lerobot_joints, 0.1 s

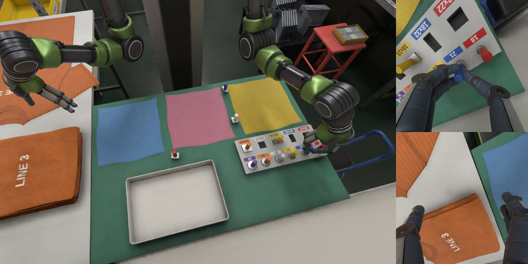R joints 47 -7 134 -36 -103 -133, 258 -498 148, 0 0 -100, 34 94 0, 126, tips 0 -75 146, 12 74 147, -12 74 147. L joints 12 15 93 -19 -76 -144, 593 353 65, 1 -7 -100, 67 74 -5, 2, tips 0 9 145, 12 -12 146, -12 -9 146. Torso joints 630. Base. Camera 758 -100 707, -45 11 -89, 23 97 0
{"right_j1.pos": 46.6, "right_j2.pos": -6.7, "right_j3.pos": 133.9, "right_j4.pos": -36.1, "right_j5.pos": -103.5, "right_j6.pos": -132.5, "right_grip.pos": 100, "right_thumb_x.pos": 0.0, "right_thumb_y.pos": -74.9, "right_thumb_z.pos": 145.6, "right_index_x.pos": 11.5, "right_index_y.pos": 73.6, "right_index_z.pos": 146.7, "right_middle_x.pos": -11.5, "right_middle_y.pos": 73.6, "right_middle_z.pos": 146.7, "left_j1.pos": 11.8, "left_j2.pos": 15.0, "left_j3.pos": 93.4, "left_j4.pos": -19.1, "left_j5.pos": -75.9, "left_j6.pos": -143.8, "left_grip.pos": 2, "left_thumb_x.pos": 0.0, "left_thumb_y.pos": 8.8, "left_thumb_z.pos": 145.1, "left_index_x.pos": 11.5, "left_index_y.pos": -11.8, "left_index_z.pos": 146.0, "left_middle_x.pos": -11.5, "left_middle_y.pos": -8.9, "left_middle_z.pos": 146.0, "t1.pos": 630.5, "forward.pos": 0.0, "left.pos": 0.0, "turn_left.pos": 0.0}

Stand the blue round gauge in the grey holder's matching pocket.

{"right_j1.pos": 46.6, "right_j2.pos": -6.7, "right_j3.pos": 133.9, "right_j4.pos": -36.1, "right_j5.pos": -103.5, "right_j6.pos": -132.5, "right_grip.pos": 100, "right_thumb_x.pos": 0.0, "right_thumb_y.pos": -74.8, "right_thumb_z.pos": 145.6, "right_index_x.pos": 11.5, "right_index_y.pos": 73.6, "right_index_z.pos": 146.8, "right_middle_x.pos": -11.5, "right_middle_y.pos": 73.6, "right_middle_z.pos": 146.7, "left_j1.pos": 11.8, "left_j2.pos": 14.8, "left_j3.pos": 92.8, "left_j4.pos": -19.1, "left_j5.pos": -75.2, "left_j6.pos": -143.5, "left_grip.pos": 0, "left_thumb_x.pos": 0.0, "left_thumb_y.pos": -2.7, "left_thumb_z.pos": 140.3, "left_index_x.pos": 11.5, "left_index_y.pos": 0.6, "left_index_z.pos": 141.0, "left_middle_x.pos": -11.5, "left_middle_y.pos": 0.5, "left_middle_z.pos": 142.1, "t1.pos": 630.5, "forward.pos": 0.1, "left.pos": -0.1, "turn_left.pos": 0.0}
